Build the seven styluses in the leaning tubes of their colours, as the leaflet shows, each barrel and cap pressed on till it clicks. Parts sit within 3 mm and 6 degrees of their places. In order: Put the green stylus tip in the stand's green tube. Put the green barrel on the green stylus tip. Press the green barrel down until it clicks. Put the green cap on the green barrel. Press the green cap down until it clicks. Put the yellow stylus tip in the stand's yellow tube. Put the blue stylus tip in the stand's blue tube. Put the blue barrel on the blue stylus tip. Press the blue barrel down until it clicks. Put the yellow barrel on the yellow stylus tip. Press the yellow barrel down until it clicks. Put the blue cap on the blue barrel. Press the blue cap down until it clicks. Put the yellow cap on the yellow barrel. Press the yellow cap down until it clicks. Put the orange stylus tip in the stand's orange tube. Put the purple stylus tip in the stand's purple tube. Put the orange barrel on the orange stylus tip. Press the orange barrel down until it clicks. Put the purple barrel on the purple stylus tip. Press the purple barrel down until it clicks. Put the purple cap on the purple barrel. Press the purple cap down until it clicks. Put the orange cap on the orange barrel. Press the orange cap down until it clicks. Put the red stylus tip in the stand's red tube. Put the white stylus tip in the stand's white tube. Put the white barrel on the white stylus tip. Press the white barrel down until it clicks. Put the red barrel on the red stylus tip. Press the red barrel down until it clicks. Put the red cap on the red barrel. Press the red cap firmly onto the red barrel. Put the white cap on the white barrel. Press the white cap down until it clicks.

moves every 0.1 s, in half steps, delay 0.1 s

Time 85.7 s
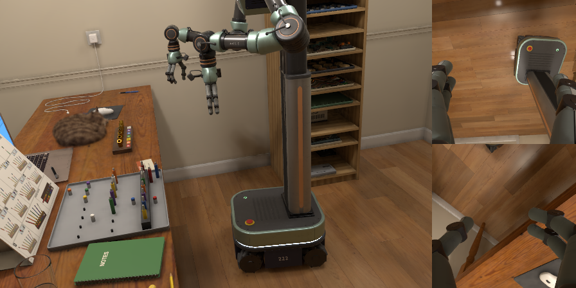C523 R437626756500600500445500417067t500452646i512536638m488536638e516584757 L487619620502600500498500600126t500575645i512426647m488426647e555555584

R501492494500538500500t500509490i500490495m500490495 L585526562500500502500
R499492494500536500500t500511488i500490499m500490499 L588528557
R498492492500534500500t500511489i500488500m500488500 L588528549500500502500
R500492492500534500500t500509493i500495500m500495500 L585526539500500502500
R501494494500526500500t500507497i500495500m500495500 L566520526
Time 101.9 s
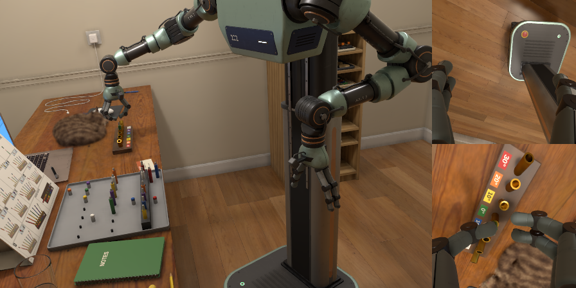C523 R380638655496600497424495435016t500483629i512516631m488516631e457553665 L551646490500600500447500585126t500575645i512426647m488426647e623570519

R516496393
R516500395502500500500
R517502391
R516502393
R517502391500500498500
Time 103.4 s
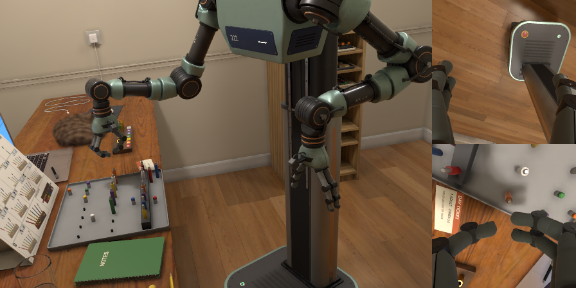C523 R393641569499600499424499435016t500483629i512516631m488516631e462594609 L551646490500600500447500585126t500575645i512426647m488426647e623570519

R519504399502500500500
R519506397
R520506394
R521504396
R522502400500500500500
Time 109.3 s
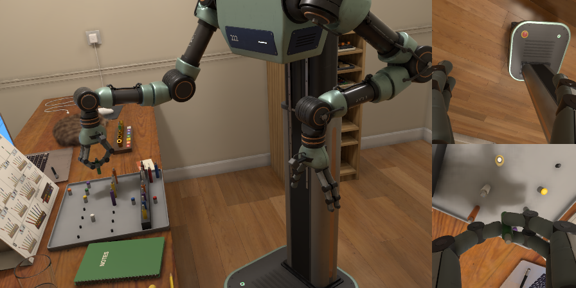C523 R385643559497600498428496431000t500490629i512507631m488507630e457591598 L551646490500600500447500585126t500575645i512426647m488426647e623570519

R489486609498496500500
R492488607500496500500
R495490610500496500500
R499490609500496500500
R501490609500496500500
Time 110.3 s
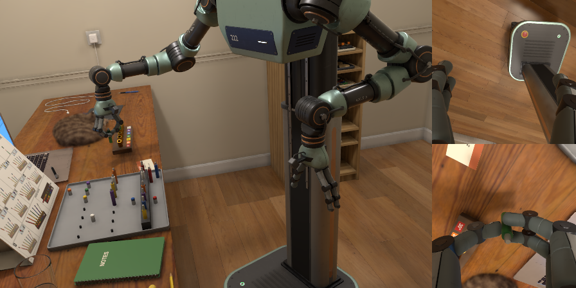C523 R383639614497600496433495426000t500490629i512507631m488507630e457575648 L551646490500600500447500585126t500575645i512426647m488426647e623570519

hold
hold
hold
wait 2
R504498499
R503498497
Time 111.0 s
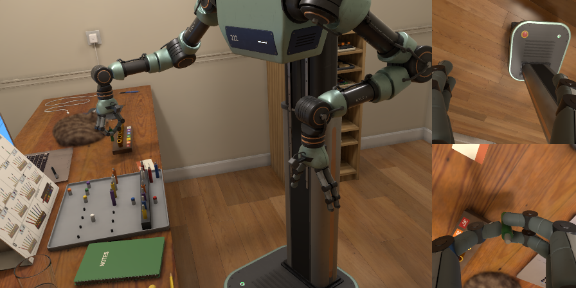C523 R383640617497600496433495426000t500490629i512507631m488507630e457573650 L551646490500600500447500585126t500575645i512426647m488426647e623570519

hold
hold
hold
B504500495
B515500481
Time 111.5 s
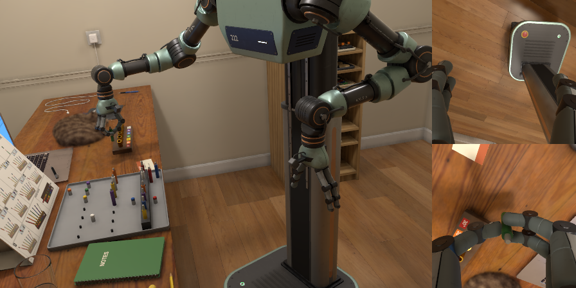C523 R383640616497600496433495426000t500490629i512507631m488507630e457573650 L551646490500600500447500585126t500575645i512426647m488426647e623570519

B530501463
B539501452
B540500451
B532500461
B518501478
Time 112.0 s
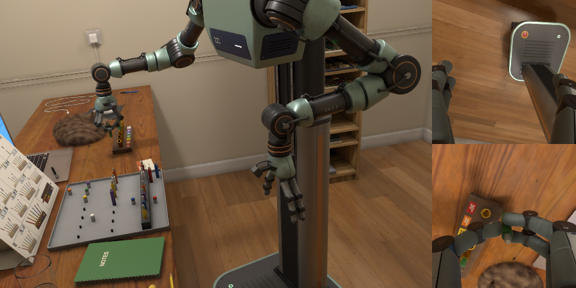C523 R378640630497600497423496436000t500490629i512507631m488507630e457573653 L525646480500600500460500592126t500575645i512426647m488426647e603570501

hold
hold
hold
hold
hold
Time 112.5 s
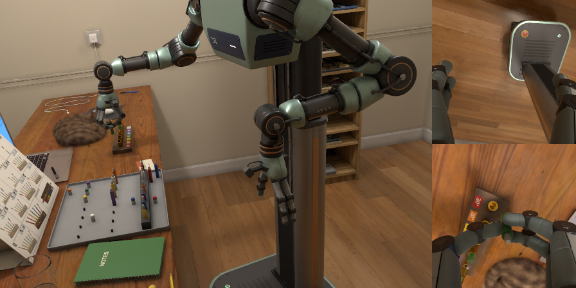C523 R379639633496600497422495438000t500490629i512507631m488507630e457573654 L523646480500600500462500592126t500575645i512426647m488426647e598570496

hold
hold
hold
R505492513
R503490528
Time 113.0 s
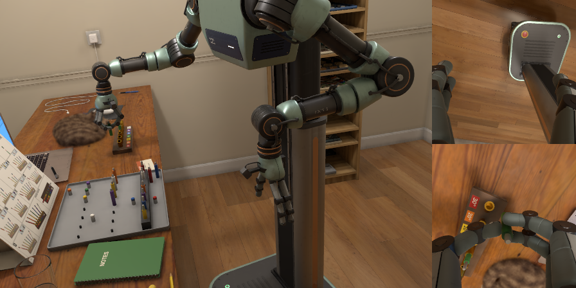C523 R378640633497600497422495438000t500490629i512507631m488507630e457573654 L522646480500600500462500592126t500575645i512426647m488426647e597570496

R500486551500498502500
R501482572
R502478586499498502500
R502476588499496502500
R502478586
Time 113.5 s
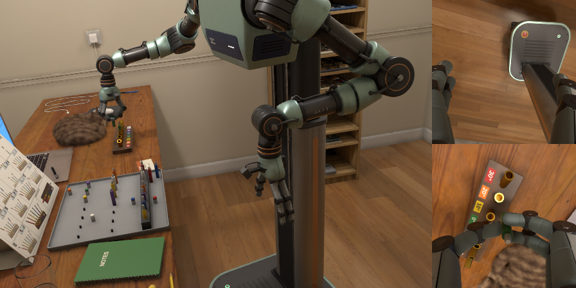C523 R378636651495600496423494437000t500490629i512507631m488507630e457562663 L522646480500600500462500592126t500575645i512426647m488426647e597570496

R500482578500498500500
R500488562
R501494539502498500500
R500496518
hold
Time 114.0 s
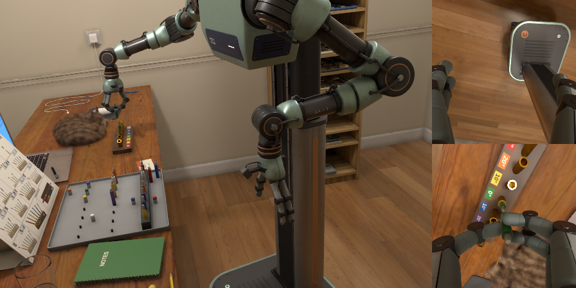C523 R378633667496600496424494435000t500490629i512507631m488507630e457552668 L522646480500600500462500592126t500575645i512426647m488426647e598570496

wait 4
R501498498
hold
hold
hold
R501504498500500498500
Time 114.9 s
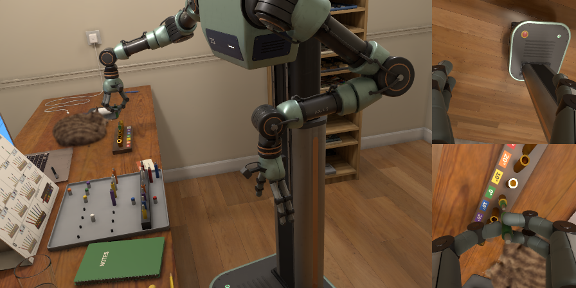C523 R378633667496600497424495435000t500490629i512507631m488507630e457553668 L522646480500600500462500592126t500575645i512426647m488426647e597570496

R501512498497500497500
R501516496497500497500
R501518498
R501518498
R501514498
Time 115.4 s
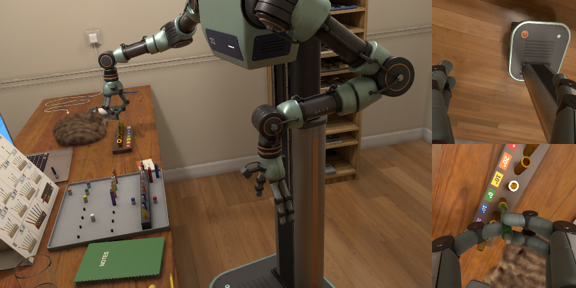C523 R378637667498600495424495435000t500490629i512507631m488507630e456558665 L522646480500600500462500592126t500575645i512426647m488426647e597570496

R501510498
R502506500
R502502500
hold
hold
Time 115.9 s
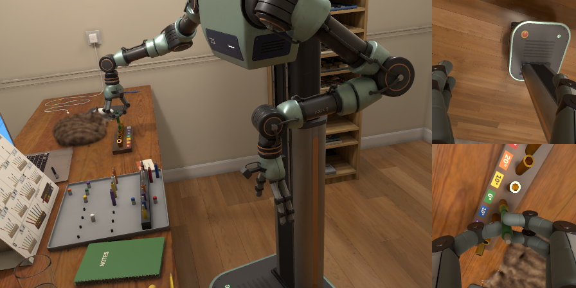C523 R378640667498600495424495435000t500490629i512507631m488507630e455560663 L522646480500600500462500592126t500575645i512426647m488426647e597570496

R501506498
R501512498t500504498m500497499
R501512498t500500499i500501499m500501500
R502510500t500493502i500508500m500508501
R500512500501500498500t500489501i500513500m500511500
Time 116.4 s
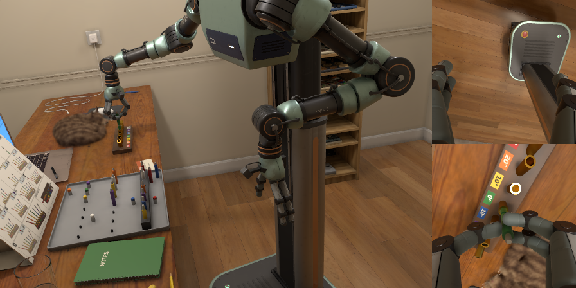C523 R378641667498600495424495435000t500490628i512507630m488507630e455561662 L522646480500600500462500592126t500575645i512426647m488426647e597570496

R500516498503500497500t500489501m500512501
R499522496506500499500t500493501i500510501m500510501
R499528496506500499500t500497500i500504500m500505501
R501534496504500499500
R499536496504500499500
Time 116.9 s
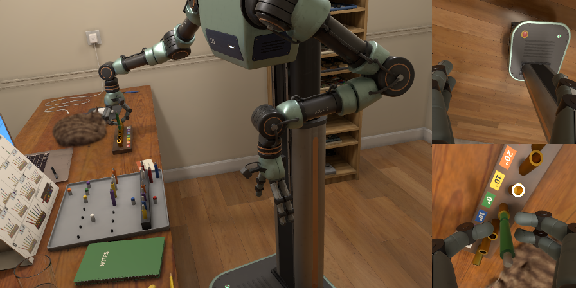C523 R377648667500600498424499435025t500479630i512520631m488520631e453566658 L522646480500600500462500592126t500575645i512426647m488426647e597570496

R500532498
R500528500
R502522500
R502518500
R503520497
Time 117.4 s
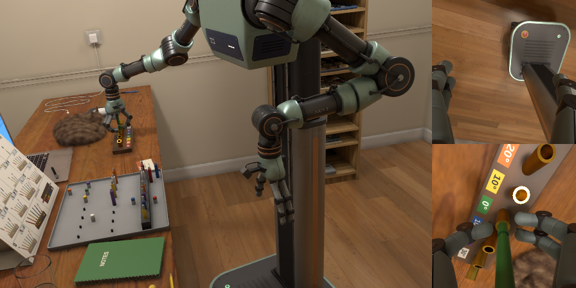C523 R377655667500600500424500435025t500478629i512520630m488520631e451571652 L522646480500600500462500592126t500575645i512426647m488426647e597570496

R504522499
R502524501
R502520501
R506522499
hold
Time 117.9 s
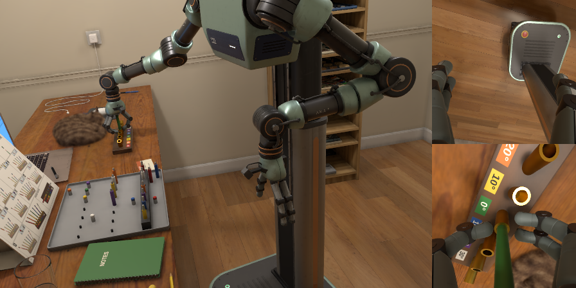C523 R377657667499600500424500435025t500478629i512520630m488520631e449572650 L522646480500600500462500592126t500575645i512426647m488426647e597570496

hold
R504512501
R504502501
R504494499
R504484499
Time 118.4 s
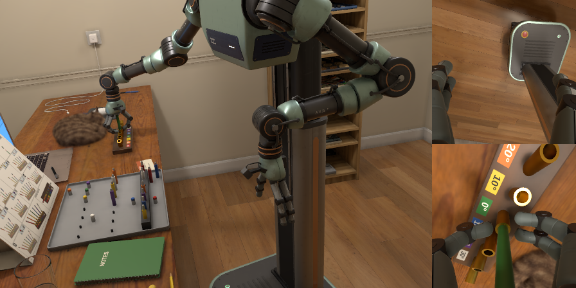C523 R377656667500600500424500435025t500478629i512520630m488520631e450572651 L522646480500600500462500592126t500575645i512426647m488426647e597570496

R504472499
R501454498
R502430500
R500410500
R501408498
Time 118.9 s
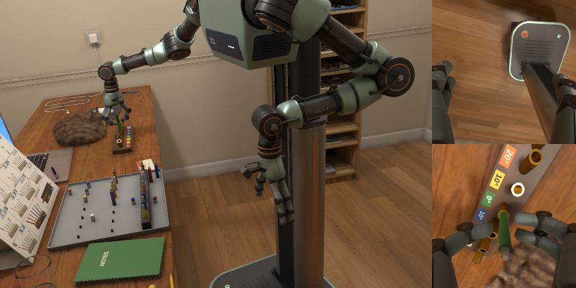C523 R377644667500600500424500435025t500478629i512520630m488520631e453567657 L522646480500600500462500592126t500575645i512426647m488426647e597570496

R502414489
R502436465500498500500
R499456436500494500500t500504500i500496500m500496500
R498476412498492499500t500503500i500499500m500499500
R496492396498492499500t500504499i500498499m500497499
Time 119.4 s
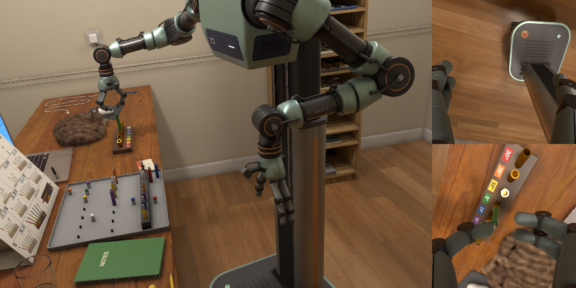C523 R377627658500600501426500433022t500480629i512519630m488519631e455554666 L522646480500600500462500592126t500575645i512426647m488426647e597570496

R495502390500492500500t500499500i500499500m500499500
R495508390500490500500t500501499i500498499m500498499
R497510392500490500500t500501501i500498501m500498501
R497512392500490500500t500501500i500499500m500499500
R497514394500490500500t500501501i500499501
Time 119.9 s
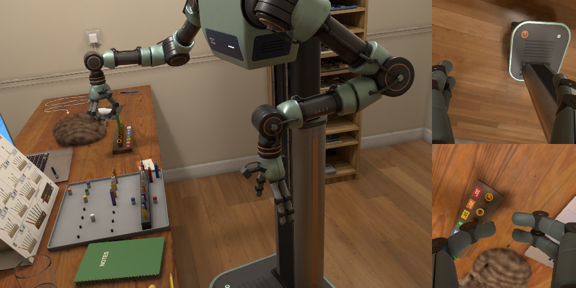C523 R376629628500600500432500427017t500482629i512517630m488517631e452571652 L522646480500600500462500592126t500575645i512426647m488426647e597570496

R497516392500490500500t500501499i500499499m500498499
R497518392500490500500t500501500i500499500m500499500
R497518392500490500500
R495518394500490502500
R497520394500490502500m500501500
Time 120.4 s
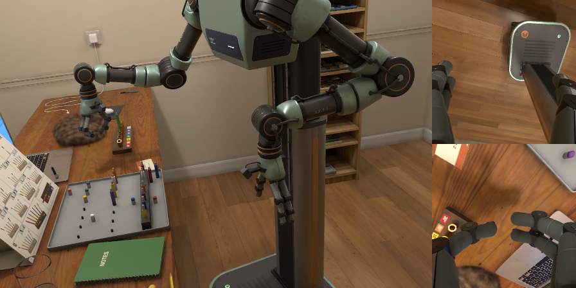C523 R374634599500600500439500421015t500483629i512516630m488515630e449587627 L522646480500600500462500592126t500575645i512426647m488426647e597570496

R497520394500490500500
R497522394500492500500
R496522396500492500500
R498522396500490500500
R499522400500492502500
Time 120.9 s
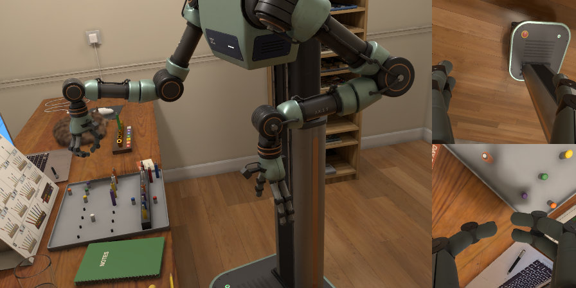C523 R373640570501600500446501416016t500483629i512516630m488516630e447591600 L522646480500600500462500592126t500575645i512426647m488426647e597570496

R499520408499492502500
R498514431
R499510453500496500500
R501506479
hold
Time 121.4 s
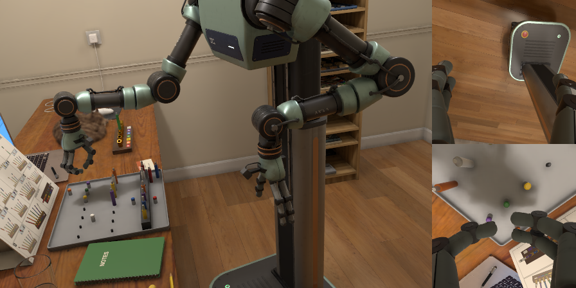C523 R373645551501600500451501413016t500483629i512516630m488516630e446587582 L522646480500600500462500592126t500575645i512426647m488426647e598570496

R500498502
hold
R500500502
R501514504
R501530504
R501548504499500502500
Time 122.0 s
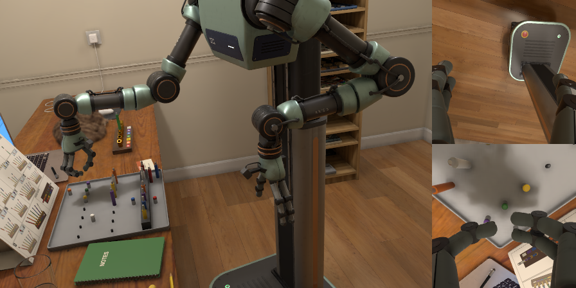C523 R373647551500600500451501413016t500483629i512516630m488516630e445587582 L522646480500600500462500592126t500575645i512426647m488426647e598570496

R501556504
R503560503
R502554501
R502546501
R502534501
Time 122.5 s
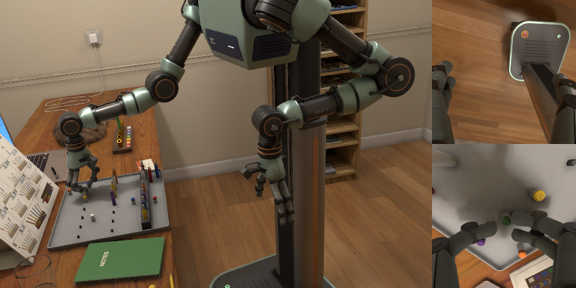C523 R373662551500600500451500413016t500483629i512516630m488516630e444586582 L522646480500600500462500592126t500575645i512426647m488426647e598570496

R502520501
hold
R500498500
Rt500504500i500496500m500496500
Rt500505500i500495500m500495500
hold
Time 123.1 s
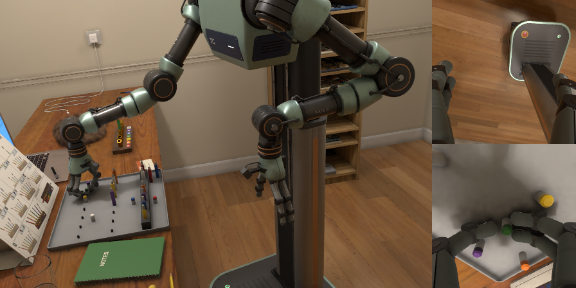C523 R372666551499600500451500413015t500484629i512515630m488516630e443585581 L522646480500600500462500592126t500575645i512426647m488426647e598570496

Rt500504500i500495500m500495500
Rt500503500i500495500m500495500
Rt500503500i500495500m500495500
Rt500498500i500501500m500495500
Rt500500499i500499499m500500499
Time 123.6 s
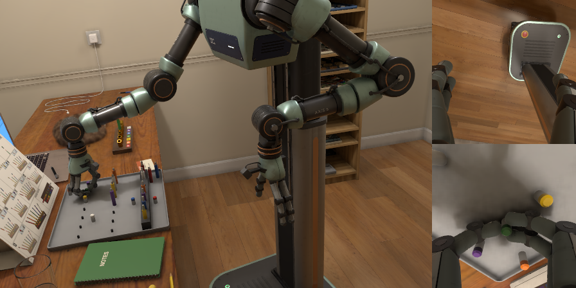C523 R372666551499600500451499413003t500489630i512509631m488509631e443585581 L522646480500600500462500592126t500575645i512426647m488426647e598570496

Rt500502498i500498498m500500499
Rt500504498i500496498m500500499
Ri500497499
hold
Rm500498499
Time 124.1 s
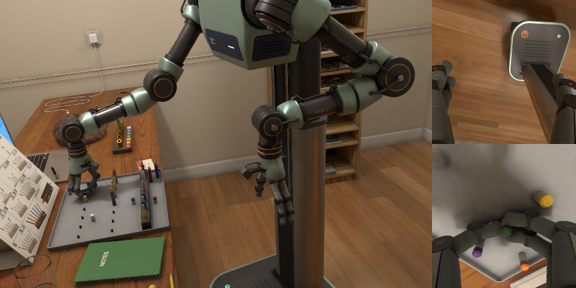C523 R373666551499600500451500413001t500490629i512509630m488508630e443585581 L522646480500600500462500592126t500575645i512426647m488426647e598570496

Ri500497499
hold
hold
hold
R501498504
